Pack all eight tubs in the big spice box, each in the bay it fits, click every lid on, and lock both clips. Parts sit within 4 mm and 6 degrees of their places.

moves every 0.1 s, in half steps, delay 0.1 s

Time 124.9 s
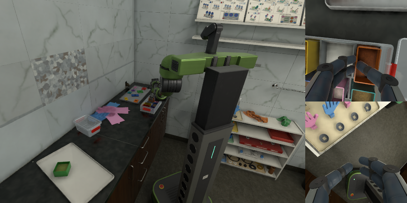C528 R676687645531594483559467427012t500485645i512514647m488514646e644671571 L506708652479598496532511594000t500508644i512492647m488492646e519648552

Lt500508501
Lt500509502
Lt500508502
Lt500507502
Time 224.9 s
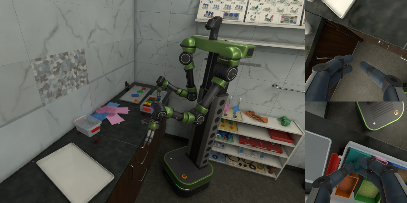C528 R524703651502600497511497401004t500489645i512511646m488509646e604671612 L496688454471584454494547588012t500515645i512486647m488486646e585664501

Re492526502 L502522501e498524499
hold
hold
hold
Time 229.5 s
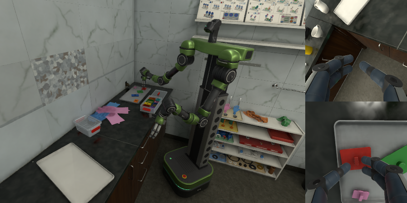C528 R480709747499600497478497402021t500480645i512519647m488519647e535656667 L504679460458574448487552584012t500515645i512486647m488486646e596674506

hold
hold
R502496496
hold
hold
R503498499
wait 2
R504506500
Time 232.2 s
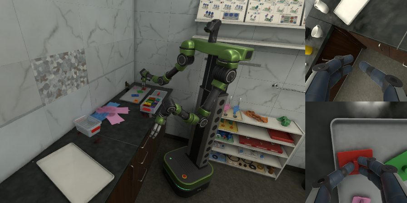C528 R481714747499600497478497402006t500488645i512511647m488511646e535656667 L504679460458574448487552584012t500515645i512486647m488486646e596674506

Ri500491497
hold
hold
R503486499
R504470497501498498500
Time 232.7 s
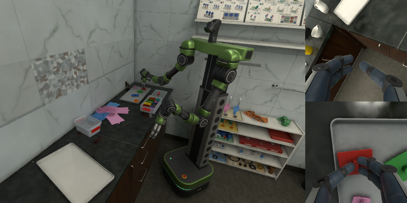C528 R481714747499600497478497402005t500489645i512511647m488511646e535656667 L504679460458574448487552584012t500515645i512486647m488486646e596674506

R503442495
R502420488500496500500
R505410462500490500500
R507414429500480500500
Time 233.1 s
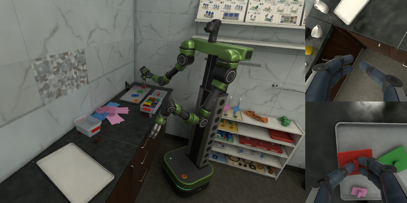C528 R481704745500600498480498402005t500489645i512510647m488511646e535657666 L504679460458574448487552584012t500515645i512486647m488486646e596674506

R509432387500468500500
R511450358500458500500
R512472340498452499500
R515486335497450501500
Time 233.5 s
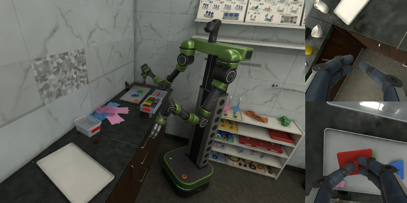C528 R482693726500600499499499400005t500489645i512510647m488511646e540665656 L504679460458574448487552584012t500515645i512486647m488486646e596674506

R513494334497450501500
R513498334497450501500
R513498334498450499500
R514500332498450499500
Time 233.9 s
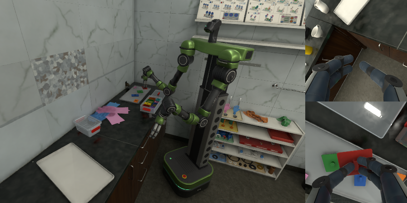C528 R484691698500600498528498404005t500489645i512510647m488511646e550674640 L504679460458574448487552584012t500515645i512486647m488486646e596674506

R515500330498450499500
R514500332497450501500
R514500332496450500500
R513500334496450500500
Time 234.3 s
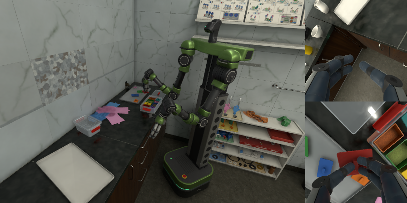C528 R486691669501600499555498417005t500489645i512510647m488511646e562679627 L504679460458574448487552584012t500515645i512486647m488486646e596674506

R512500331498450499500
R512502331498450499500
R511504333498450499500
R513506338496452500500
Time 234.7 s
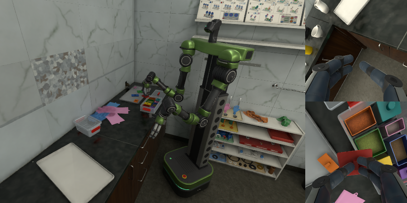C528 R488691640502600499577498436005t500489645i512510647m488511646e573680621 L504679460458574448487552584012t500515645i512486647m488486646e596674506

R511510354496456500500
R511514376496462500500
R508516411497474501500
R506518444497484501500
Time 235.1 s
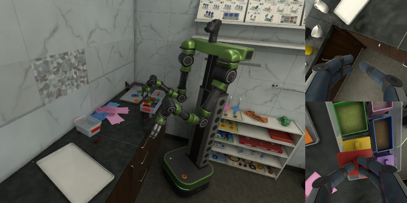C528 R490693619502600499590497456005t500489645i512510647m488511646e578680620 L504679460458574448487552584012t500515645i512486647m488486646e596674506

R502514471497492501500
hold
R502502496
hold
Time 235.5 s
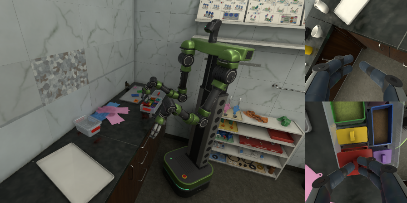C528 R490695611502600498593497462005t500489645i512510647m488511646e580680621 L504679460458574448487552584012t500515645i512486647m488486646e596674506

hold
hold
hold
R501500503
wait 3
R503508499504500497500
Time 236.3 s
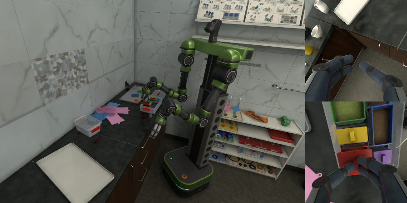C528 R490695611502600498593497462005t500489645i512510647m488511646e580680621 L504679460458574448487552584012t500515645i512486647m488486646e596674506

R501518498505500496500
R501530498
R500536500
R502534501
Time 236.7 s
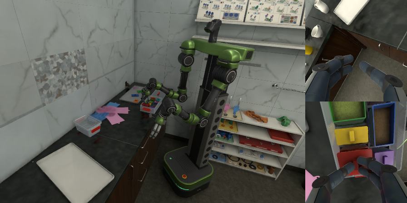C528 R490699611504600500593496462005t500489645i512510647m488511646e580680621 L504679460458574448487552584012t500515645i512486647m488486646e596674506

R502526501
R502520501
R502516501
R502514501
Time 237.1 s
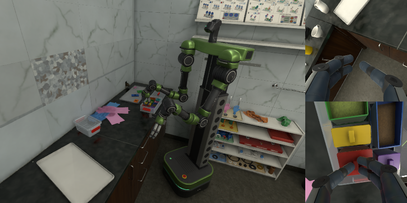C528 R490703611504600500593496462005t500489645i512511647m488511646e582680621 L504679460458574448487552584012t500515645i512486647m488486646e596674506

R502518501
hold
hold
R502516501501500498500
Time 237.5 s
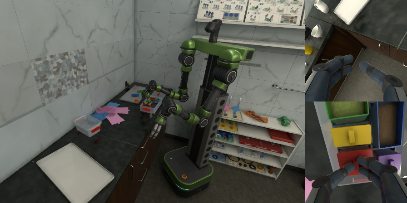C528 R490704611503600500593497462005t500489644i512511647m488511646e582680621 L504679460458574448487552584012t500515645i512486647m488486646e596674506

hold
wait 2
R504508502t500504498i500495498m500496498
R504502502t500499500i500499500m500499500
R504500502t500499500i500502500m500502500
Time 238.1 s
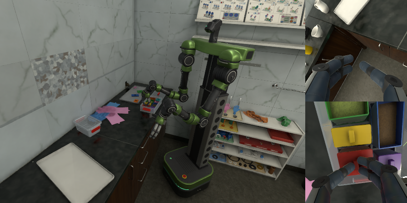C528 R490704611503600500593497462005t500489644i512511647m488511646e582680621 L504679460458574448487552584012t500515645i512486647m488486646e596674506

Rt500497500i500503500m500503500
Rt500497500i500504500m500504500
Rt500497500
Rt500497500
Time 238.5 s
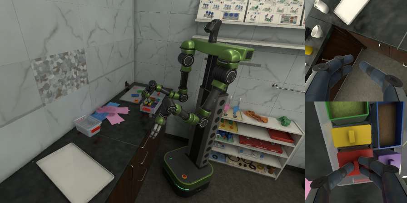C528 R490704611504600500593496462009t500487644i512513647m488513646e582680621 L504679460458574448487552584012t500515645i512486647m488486646e596674506

R502498501t500497501
R502492501
R500482500t500498501
R500464500i500502500
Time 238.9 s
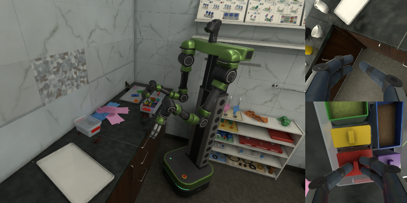C528 R490704611504600500593496462014t500484644i512515647m488516646e582680621 L504679460458574448487552584012t500515645i512486647m488486646e596674506

R503454499
R503460499i500501500
hold
R502492501
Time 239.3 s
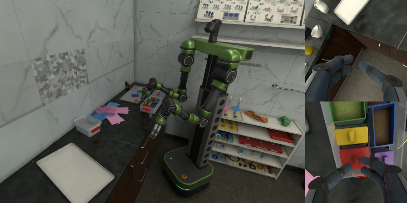C528 R490697611504600500593497462016t500483645i512517647m488516646e579680621 L504679460458574448487552584012t500515645i512486647m488486646e596674506

hold
hold
B500499498
B501498490
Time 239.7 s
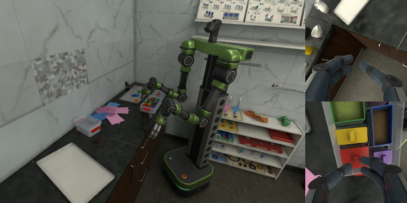C528 R490696611504600500593496462016t500483645i512517647m488516646e579680621 L504679460458574448487552584012t500515645i512486647m488486646e596674506

B502496478
B503494466
Rt500499501 B504491456
B504490447
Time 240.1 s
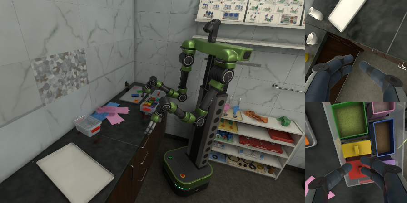C528 R491696622504600500589496455016t500483645i512517647m488516646e580680624 L493679470454574451494552585012t500515645i512486647m488486646e590674509

B504488439
B505487432
B506486427
B506485423
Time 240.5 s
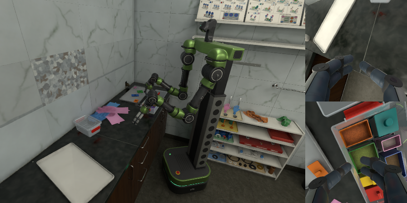C528 R497696650504600499579496439017t500482646i512517647m488516646e585680634 L471679501446574461510552585012t500515645i512486647m488486646e574674519

B506484422
B505485422
B505485424
B505486427
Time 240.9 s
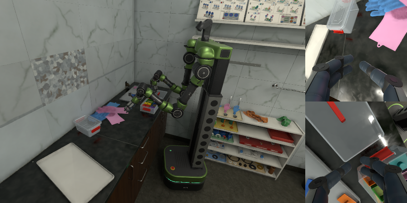C528 R512697682504600498563496422017t500482646i512517647m488516646e593680646 L451679543438574474530552580012t500515645i512486647m488486646e556674537

B505487433
B505489440
B504490448
B503492458
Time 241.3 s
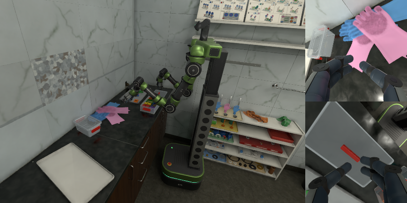C528 R530696705503600497547496412017t500482646i512517647m488516646e603680654 L443679580434574487544552573012t500515645i512486647m488486646e545674555

B503494468
B502496479
hold
hold
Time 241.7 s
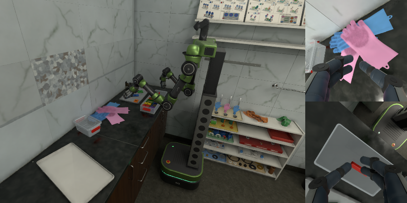C528 R539696714503600497539496408017t500482646i512517647m488516646e609680657 L442679597433574493551552569012t500515645i512486647m488486646e540674565

hold
hold
hold
hold
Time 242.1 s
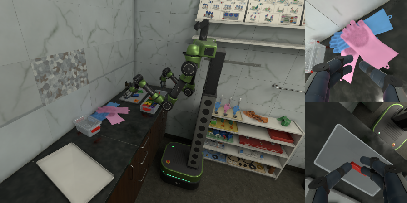C528 R539696713503600497539496408017t500482646i512517647m488516646e609680658 L442679596433574493551552569012t500515645i512486647m488486646e540674565

R493492501
R479486500500502500500i500501500m500501501
R450482505
R420482509500504500500t500499500m500502500
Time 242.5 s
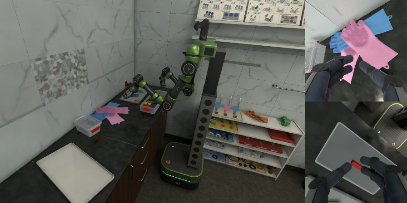C528 R537695714503600497538496408017t500482646i512517647m488516647e607680658 L442679597433574493550552569012t500515645i512486647m488486646e540674565

R386484513501508503500i500501500
R363488517501510503500t500498500i500502500m500502500
R347492517501510503500m500502500
R343496517501510503500t500498500i500502500m500502500
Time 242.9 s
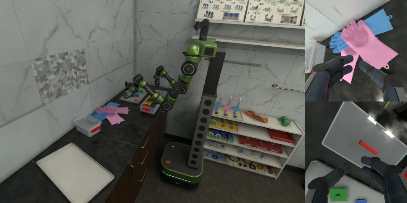C528 R517693716503600497534497406020t500481646i512518647m488518647e592678666 L442679597433574493550552569012t500515645i512486647m488486646e540674565

R341500516501510503500
R341508516501510503500t500498500i500502500m500502500
R346520516501510503500
R357536516500508504500
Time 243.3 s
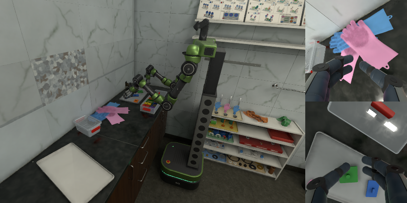C528 R489694719502600497529497404024t500479646i512520647m488520647e570671673 L442679597433574493550552569012t500515645i512486647m488486646e540674565

R389556512500506504500
R423570508
R461566504501502503500
R486550501
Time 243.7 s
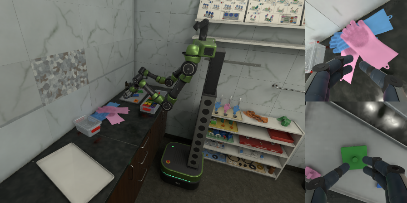C528 R470704721502600497525496403026t500478646i512521647m488521647e555662677 L442679597433574493550552569012t500515645i512486647m488486646e540674565

R499530502
hold
hold
R503500499
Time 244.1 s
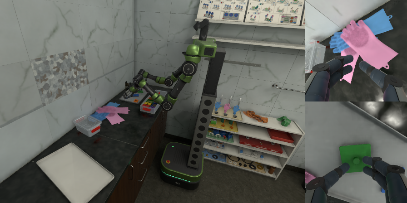C528 R469709721501600497525497403026t500478646i512521647m488521647e554661677 L442679597433574493550552569012t500515645i512486647m488486646e540674565

hold
hold
R504508497502502501500
R504516497
R504524497
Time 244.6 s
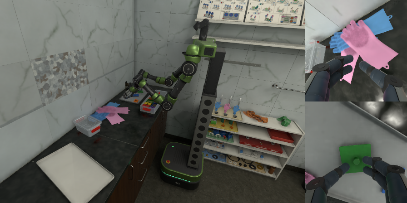C528 R469709721501600497525497403026t500478646i512521647m488521647e554661677 L442679597433574493550552569012t500515645i512486647m488486646e540674565

R501524498
R501518498
hold
hold
